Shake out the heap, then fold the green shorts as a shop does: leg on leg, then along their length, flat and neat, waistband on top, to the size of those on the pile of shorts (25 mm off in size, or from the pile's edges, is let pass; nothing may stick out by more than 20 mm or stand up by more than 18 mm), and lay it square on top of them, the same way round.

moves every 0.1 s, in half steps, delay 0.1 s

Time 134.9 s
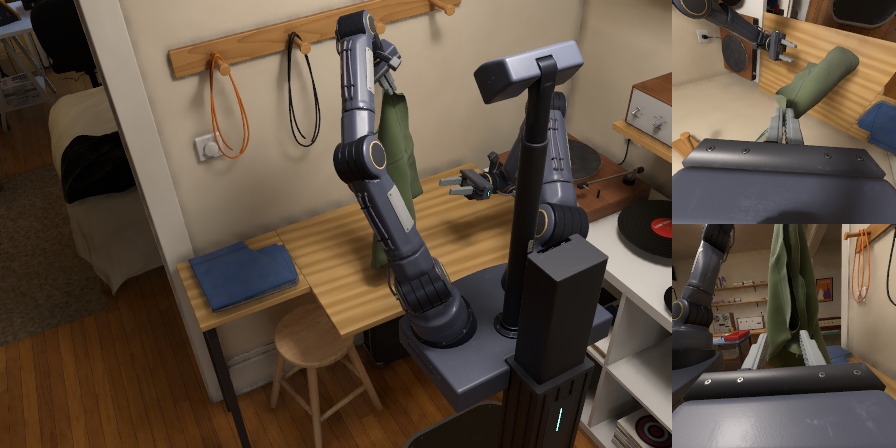C539 R559777632413472459458501591044e626720634 L523689618534587537426549454003e501685533

R500498498500500500500
hold
hold
hold
hold
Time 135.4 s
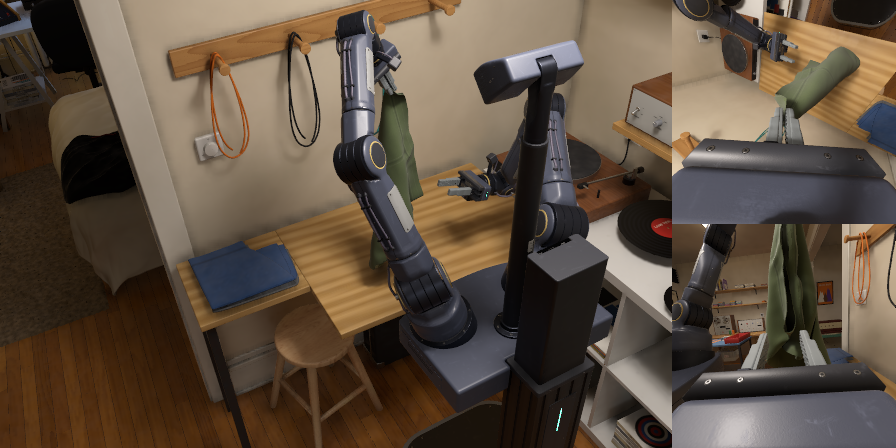C539 R558777632413471459457501591044e626720634 L522689618534587537426549454003e501685533

hold
hold
hold
hold
hold
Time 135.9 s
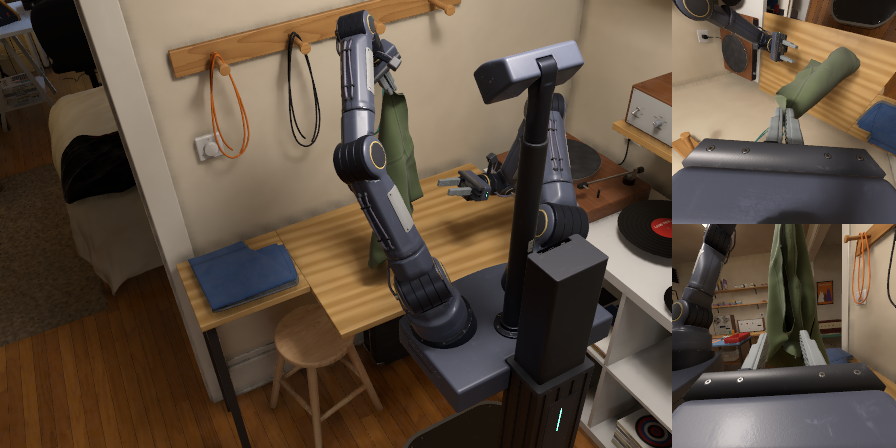C539 R558777632413472459457501591044e626720634 L522689618534587537426549454003e501685533

hold
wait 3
R490498494
R480498490
R468496484
R462494480
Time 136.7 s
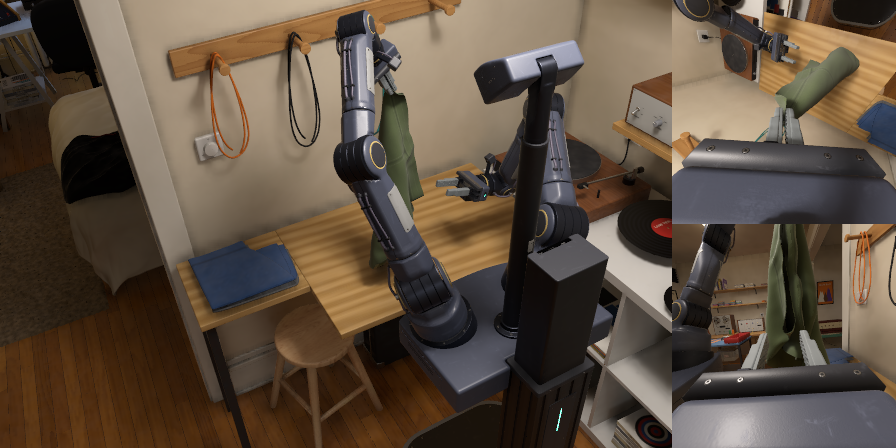C539 R555777631413471459458501591044e624720634 L522689618534587537426549454003e501685533

R454494478
R452494478
R450494476
R452494478
R456492478
